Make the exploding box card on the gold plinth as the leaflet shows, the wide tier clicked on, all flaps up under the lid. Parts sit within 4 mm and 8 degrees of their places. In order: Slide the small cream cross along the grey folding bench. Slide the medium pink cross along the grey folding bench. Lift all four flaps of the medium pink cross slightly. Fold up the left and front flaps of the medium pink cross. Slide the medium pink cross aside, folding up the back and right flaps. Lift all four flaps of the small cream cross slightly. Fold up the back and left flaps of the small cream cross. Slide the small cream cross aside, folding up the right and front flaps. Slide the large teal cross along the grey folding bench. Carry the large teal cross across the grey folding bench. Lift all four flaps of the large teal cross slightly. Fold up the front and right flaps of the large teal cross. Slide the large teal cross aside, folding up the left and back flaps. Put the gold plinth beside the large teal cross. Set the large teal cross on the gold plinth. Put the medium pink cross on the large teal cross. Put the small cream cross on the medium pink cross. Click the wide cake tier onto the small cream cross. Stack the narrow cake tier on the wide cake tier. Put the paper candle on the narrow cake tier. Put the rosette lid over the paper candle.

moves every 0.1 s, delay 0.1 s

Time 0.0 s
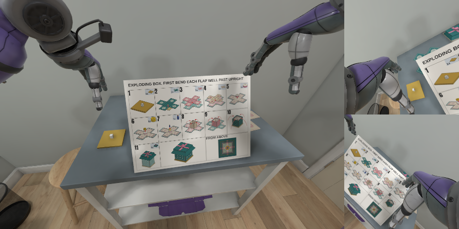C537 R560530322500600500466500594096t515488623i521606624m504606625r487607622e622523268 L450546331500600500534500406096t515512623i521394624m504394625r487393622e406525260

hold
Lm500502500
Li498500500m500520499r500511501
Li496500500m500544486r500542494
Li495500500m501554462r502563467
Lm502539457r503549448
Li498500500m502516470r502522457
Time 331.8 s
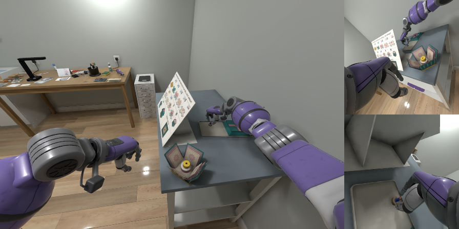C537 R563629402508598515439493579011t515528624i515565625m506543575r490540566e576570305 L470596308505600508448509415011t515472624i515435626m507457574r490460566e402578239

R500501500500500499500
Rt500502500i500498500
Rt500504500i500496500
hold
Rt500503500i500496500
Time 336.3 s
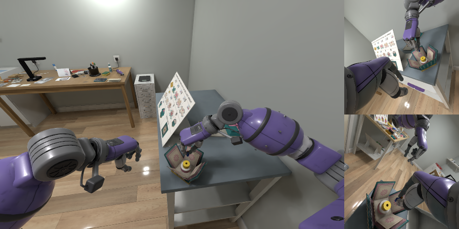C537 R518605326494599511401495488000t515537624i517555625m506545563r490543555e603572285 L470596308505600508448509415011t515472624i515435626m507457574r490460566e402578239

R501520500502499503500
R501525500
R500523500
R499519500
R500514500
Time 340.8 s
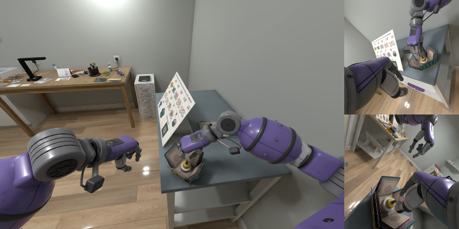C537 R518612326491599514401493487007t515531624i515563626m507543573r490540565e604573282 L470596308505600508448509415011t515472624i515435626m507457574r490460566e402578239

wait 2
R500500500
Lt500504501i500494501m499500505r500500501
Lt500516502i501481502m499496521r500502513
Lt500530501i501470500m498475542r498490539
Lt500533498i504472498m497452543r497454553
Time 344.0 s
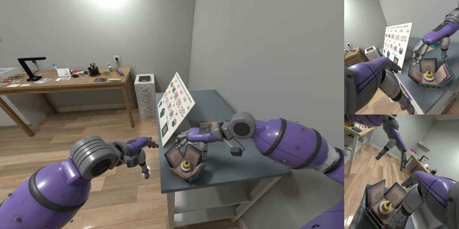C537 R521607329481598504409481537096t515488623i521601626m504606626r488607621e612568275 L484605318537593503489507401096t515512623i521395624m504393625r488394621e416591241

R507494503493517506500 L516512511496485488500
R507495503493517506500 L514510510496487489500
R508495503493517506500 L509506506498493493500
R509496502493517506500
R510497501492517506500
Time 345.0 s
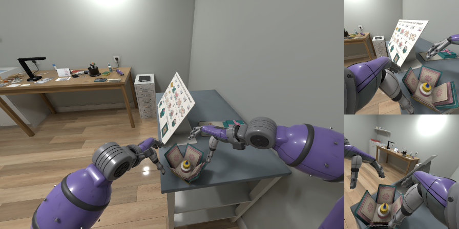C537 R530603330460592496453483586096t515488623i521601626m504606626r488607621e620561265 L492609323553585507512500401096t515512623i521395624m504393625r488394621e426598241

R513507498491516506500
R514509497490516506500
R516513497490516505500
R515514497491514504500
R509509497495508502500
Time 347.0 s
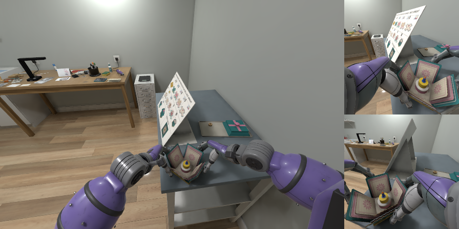C537 R533621328447585493487500599085t515498626i521596626m504601625r488599621e614579253 L499620324553585507513500401086t515502626i521402626m504399625r488401621e433602239

R495500500t500502500i500497500r500495500 L508500501t500498499i500504500m500505500r500505500
R495500500t500503500i500497500m500495500 L507500501t500496500i500503500m500505500
R495500499i500496500m500495500r500495500 L507500501t500495500i500504500m500505500r500505500
R496500499t500502500m500495500 L508500501t500495500i500504500m500504500
R496500499t500502500i500497500m500495500r500496500 L509500501t500496500i500504500m500505500r499505500
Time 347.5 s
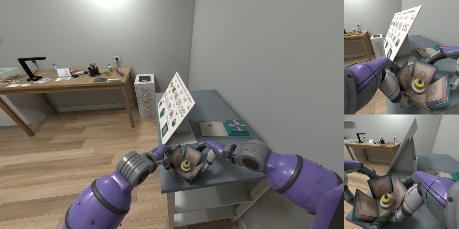C537 R531620328447585493487500599079t515500625i521593626m504594625r488592621e613581253 L503620325553585507513500401078t515500625i521407626m504407625r488408621e435602241

R496500499t500502500i500496500m500495500 L508500500t500496500i500504500
R498500500t500496500i500506500m500506500r500507500 Lt500499500i500499500m500499500r500502500
R511498502t500491499i500510500m500512500r500511500 L490498499t501503500i500496500m500496500r500497501
R526494503t500498500i500505500m500505500r500505500 L475494497t501502500i500497500m500497500r500497500
R533484503t500496500i500505500m500505500r500506500 L467483496t500508500i500493500m500493500r500491500
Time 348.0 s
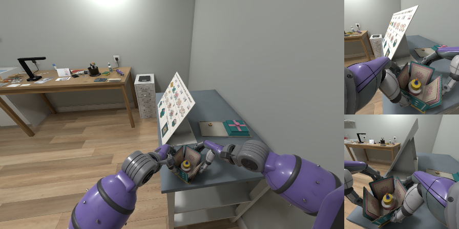C537 R531620328447585493487500599084t515497625i521596626m504596626r488596622e613580253 L505620325553585507513500401072t515496625i521409626m504410625r487411622e436602241

R533471504t500492499i500508499m500508500r500507500 L468471496t500512499i500490500m500488500r500489500
R529459504 L470459497t500513498i500490499m500487500r500486500e474484506
R526455503r500505500 L473455497i500493499e476481510
R516468502 L482468498m500496500
Li500497499
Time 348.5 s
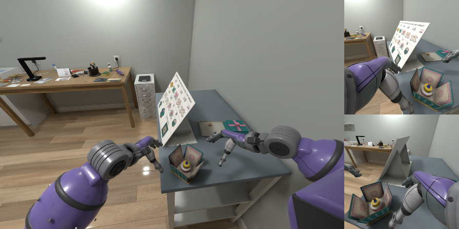C537 R546605330447585494488500599096t515488623i521604625m504606626r488605622e622564250 L489605323553585507513500401096t515511623i521398625m504395625r487395622e424596241

R501499500 Lr500499500
Li500499500
hold
R500500500
hold
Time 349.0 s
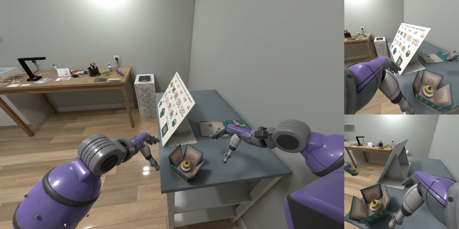C537 R548602330447585493487500599096t515488623i521604625m504606626r488607622e623564249 L488602322553585507512500401096t515512623i521395624m504394626r487393622e422595242

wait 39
Ri501502499r500494501
Ri502502499m501500499r500467498
Ri503502499m502500500r501439474
Rm502500500r502446453
Rr501472451
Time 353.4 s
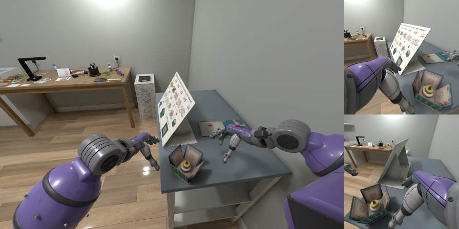C537 R548602330447585493487500599096t515487623i523601626m505606625r489554607e623564249 L488602322553585507513500401096t515512623i521395624m504394626r487393622e422595242

Rr501493474
hold
Rr500500495
Rr500501496
hold
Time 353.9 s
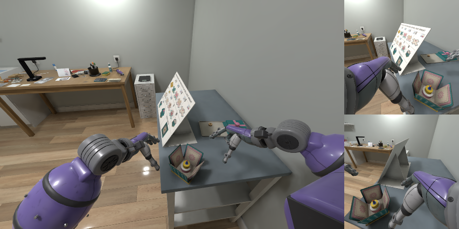C537 R548602330447585493487500599096t515487623i524601626m506606625r490540567e623564249 L488602322553585507513500401096t515512623i521395624m504394626r487393622e422595242

hold
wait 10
R513507517504504496500t500505502i500498500m500495500
R526514534508507492500t500510502i500492500m500490500
R533517543510509490500t500511501i500493499m500488500
R533515543508509490500t500512500i500495498m500488500
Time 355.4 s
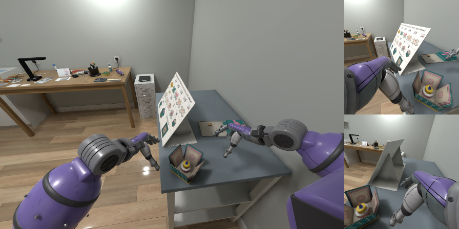C537 R555605339453588502493494600086t515495625i523594627m506599625r490540566e622564251 L488602322553585507513500401096t515512623i521395624m504394626r487393622e422595242

R534513544506508489500t500510500i500493499m500488500
R534511544504507489500t500511500i500489500m500488500
R535509545503506489500t500511500i500488500m500488500
R537507545501506488500t500510500i500489500m500495500
R538505545499504488500t500508500i500495500m500495500e487503530
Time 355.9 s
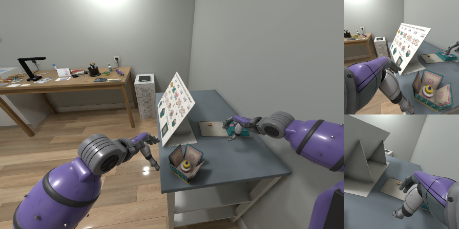C537 R572612362471595514503486599053t515512625i523580625m506580625r490540566e621559263 L488602322552585507513500401096t515512623i521395624m504394626r487393622e422595242

R538504545497503488500t500502500i500497500m500496500e480518530
R537503545495501488500t500502500
R537502544494500488500t500506499i500495499m500497499r500500499
R536501541493499488500t500502500i500499500m501500500r501500500 L500499500
R535501540492498489500
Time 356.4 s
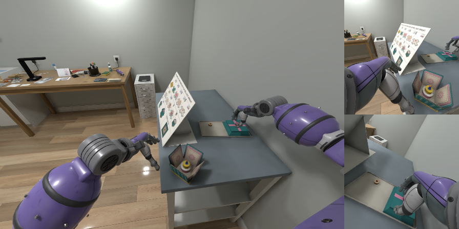C537 R593613384491599507504493600039t515520624i523573625m506575625r490540566e610565280 L488602322552585507513500401096t515512623i521395624m504394626r487393622e422595242

R523500527494497492500t500498500r500500501
R509499512
hold
hold
hold
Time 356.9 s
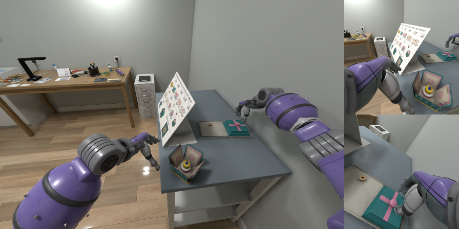C537 R601613393499600500500500600041t515518624i523575625m507575625r490540566e598564295 L488601322553585507513500401096t515512623i521395624m504394626r487393622e422595242

hold
hold
R500500500
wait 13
R500515500
R500529500
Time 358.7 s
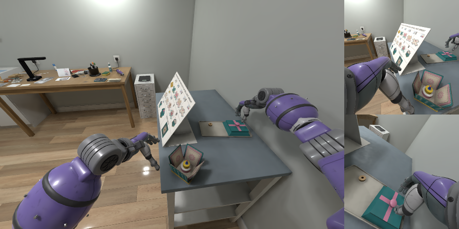C537 R601614393500600500501500600042t515518624i523575625m507575625r490540566e598564294 L488601322553585507513500401096t515512623i521395624m504394626r487393622e422595242

R500533500
R500525500500501499500
R500514500
hold
hold
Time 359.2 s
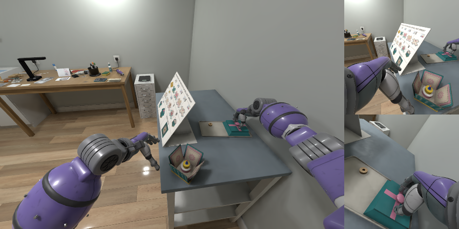C537 R601626393500600500502500600042t515518624i523575625m507575625r490540566e594568295 L488601322553585507513500401096t515512623i521395624m504394626r487393622e422595242

Rt500503500i500497500m500497500
Rt500505500i500495500m500495500
Rt500505500m500495500
Rt500504500i500495500m500495500
Rt500504500i500495500m500495500
Rt500504500i500495500m500495500
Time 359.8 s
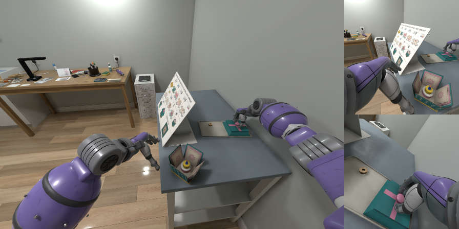C537 R601626393501600500502500600030t515524624i523568625m507569625r490540566e594568295 L488601322553585507513500401096t515512623i521395624m504394626r487393622e422595242

Rt500504500i500495500m500495500
Rt500504500i500495500m500495500
Rt500504500i500497500m500494500
Rt500504499i500497499m499498499r500500499
Rt501516496i499493498m499494497r500500497
Rt502526491i498488496m499489495
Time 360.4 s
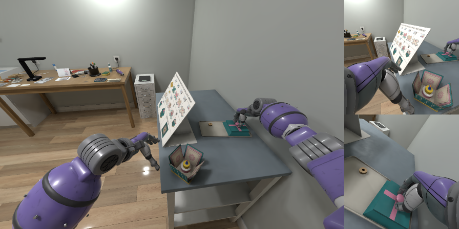C537 R601625393500600500502500600021t515527625i524563626m507562626r490540566e594568295 L488601322553585507513500401096t515512623i521395624m504394626r487393622e422595242

R500499500t503528489i498486495m499487494r500500497
R500493500t503528490i498484495m499486494r500500497
R500485500t503527490m500486494r500500497
R500476500r500500497
R499472500r500501497
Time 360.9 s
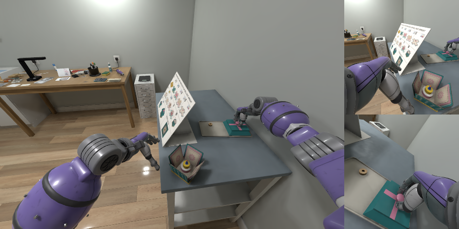C537 R601623393501600500502500600017t515530624i524562626m505561625r490540561e595568295 L488601322553585507513500401096t515512623i521395624m504394626r487393622e422595242

R500479500t502521493i497488496m500491496
Rt502520493i497489496r500501497
hold
Rr500501498
hold
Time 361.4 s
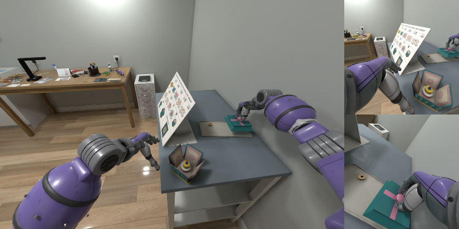C537 R601615393501600500502500600018t515529624i524562626m506562625r490542557e597565294 L488601322553585507513500401096t515512623i521395624m504394626r487393622e422595242

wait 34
Rt503520494i498488496m500492497r500501500
hold
hold
hold
Rt503522493i497487495m499491496
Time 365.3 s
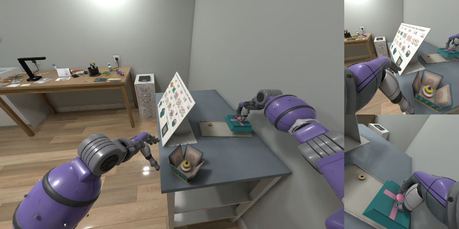C537 R601615393500600500502500600018t516529624i524562626m507562625r490543556e597565294 L488601322553585507513500401096t515512623i521395624m504394626r487393622e422595242

hold
hold
Rt502523492
Ri498486495
Rt502524492m500491496
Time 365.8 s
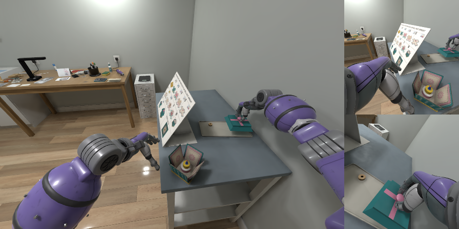C537 R601615393500600500502500600018t516529624i523562625m506561625r490543556e597565294 L488601322553585507513500401096t515512623i521395624m504394626r487393622e422595242

hold
Rm500490496
Rt502525491i498485495
Rt502526491
hold
Rt502527490i497484494m499489495
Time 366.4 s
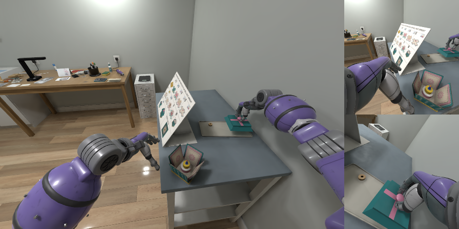C537 R601615393500600500502500600018t516529624i524562626m506561625r490543556e597565294 L488601322553585507513500401096t515512623i521395624m504394626r487393622e422595242

hold
hold
Rt502528490m500488495
Rt502528489i497483494
hold
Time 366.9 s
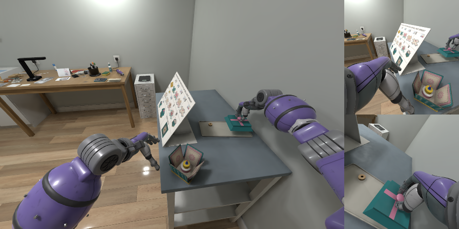C537 R601615393500600500502500600017t516529624i523563626m506561625r490543556e597565294 L488601322553585507513500401096t515512623i521395624m504394626r487393622e422595242

hold
hold
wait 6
R483494487500494501500
R466488473499489502500
R457486463498487503500
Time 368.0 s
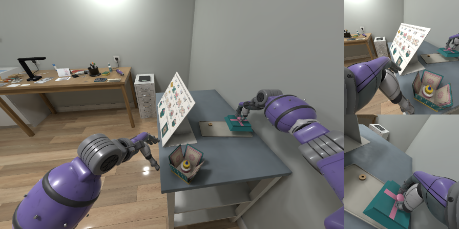C537 R599614391500600500499500600017t516530624i523563626m506561625r490543556e599566293 L488602322553585507513500401096t515512623i521395624m504394626r487393622e422595242

R457486462498486503500e526490476
R457487462498486503500t501527490e523486479
R458487462497486503500
R457487462497486503500
R457488463497486502500
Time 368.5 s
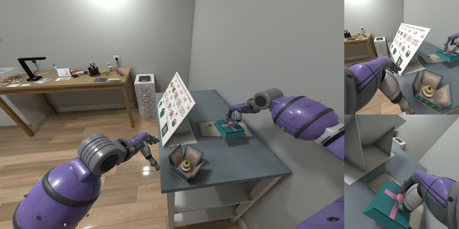C537 R577608372497600497475502597017t515530624i523563626m506561625r490543556e611561281 L488601322553585507512500401096t515512623i521395624m504394626r487393622e422595242

R457488464497486502500
R456488464496486502500
R455488465496485502500
R454488467496485501500
R452488468496485501500
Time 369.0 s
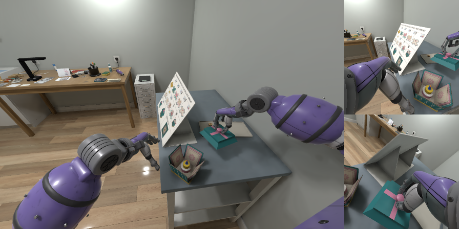C537 R555602354496600492453506588017t515530624i523563626m506562625r490543556e615558278 L488602322553585507512500401096t515512623i521395624m504394626r487393622e422595242

R451489470496486501500
R451489474495486501500
R449490477495485501500
R446490480495485500500
R449491483495487500500
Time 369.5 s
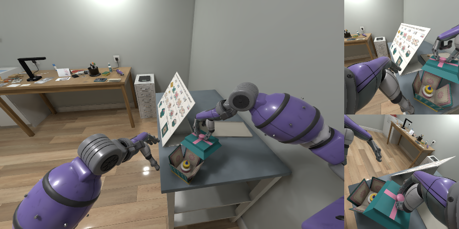C537 R531596339498599484432511572017t515530624i523563626m506562625r490543556e605566286 L488602322552585507513500401096t515512623i521395624m504394626r487393622e422595242

R466494490497492500500
hold
hold
hold
hold
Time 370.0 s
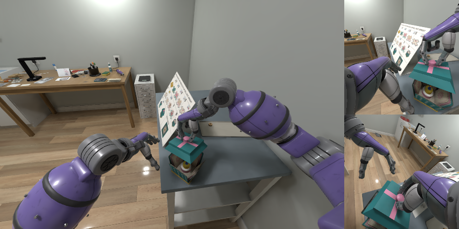C537 R517594334501598480423514563017t515530624i523563626m506562625r490543556e594570294 L488602322553585507512500401096t515512623i521395624m504394626r487393622e422595242

hold
hold
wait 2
R500500500500499500500
hold
hold
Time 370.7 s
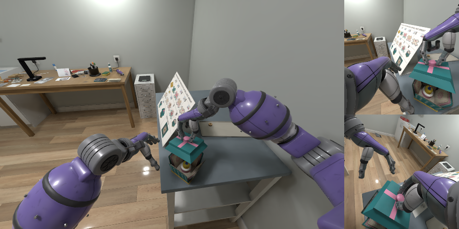C537 R517594334501598479423514562017t515530624i523563626m506562625r490543556e595570293 L488602322553585507513500401096t515512623i521395624m504394626r487393622e422595242

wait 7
Rt500527490
hold
hold
hold
hold
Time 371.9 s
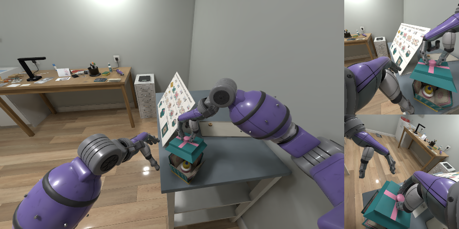C537 R517594334501598479423514562017t513529624i523562626m506562626r490543556e595570293 L488602322553585507513500401096t515512623i521395624m504394626r487393622e422595242

hold
Rt503528490i498484494
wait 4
Rt504528489
hold
hold
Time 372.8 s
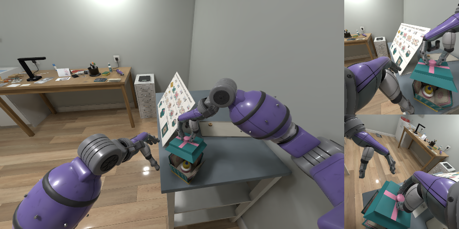C537 R517594334501598479423514562017t513529624i523562626m506562626r490543556e595570293 L488602322553585507513500401096t515512623i521395624m504394626r487393622e422595242

hold
R501509499500499500500
R501518498500498500500
R501525498
R501523498500499501500
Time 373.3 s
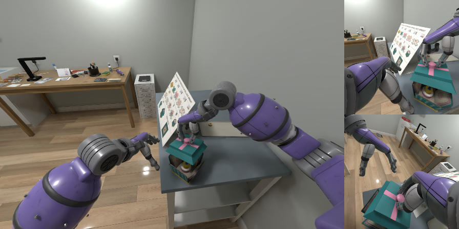C537 R517597334501598479422514561017t513530624i523562626m506562626r490543556e595571292 L488602322553585507513500401096t515512623i521395624m504394626r487393622e422595242

R501514494t505527489i498483493
R501505490
R501500488
R501500487
R501499487
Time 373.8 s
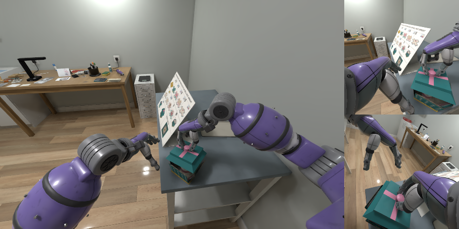C537 R517603330501598480421513560017t514529624i524562625m506561625r490543556e598573289 L488602322553585507512500401096t515512623i521395624m504394626r487393622e422595242

R501499488
R501499492
hold
hold
hold
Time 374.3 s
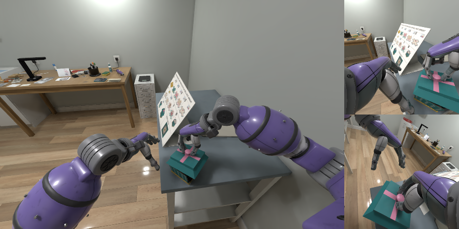C537 R518603325501598480421513560017t514529624i524562625m506561625r490543556e600572287 L488602322553585507513500401096t515512623i521395624m504394626r487393622e422595242

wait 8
Rt505528490
hold
hold
hold
hold
hold
hold
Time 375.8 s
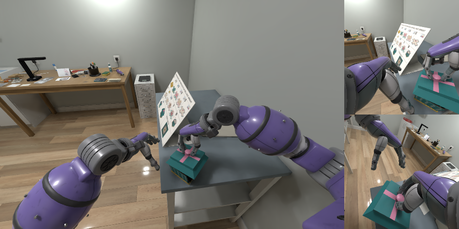C537 R518603325501598480421513560017t515529624i524562625m506561625r490543556e600572287 L488602322553585507513500401096t515512623i521395624m504394626r487393622e422595242

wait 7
R501503497506502500500
R501505494512503500500
R501506491514504501500
R501505492514504501500
R500505497509502501500
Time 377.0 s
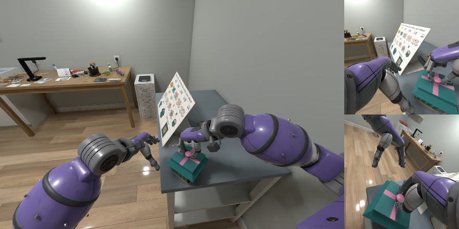C537 R518605324499600494424503565017t515529624i524562625m506561625r490543556e604572283 L488602322553585507512500401096t515512623i521395624m504394626r487393622e422595242

R500506503
R499507508
R499507508500499500500
R499506506
R500507503500498500500
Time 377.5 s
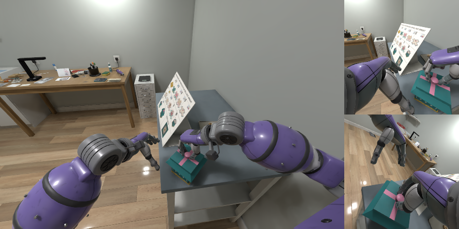C537 R518608326499600500424499565017t515529624i524562625m506561625r490543556e605573281 L488602322553585507513500401096t515512623i521395624m504394626r487393622e422595242

R500507501
R501508500
Ri496482493
R500507500
hold
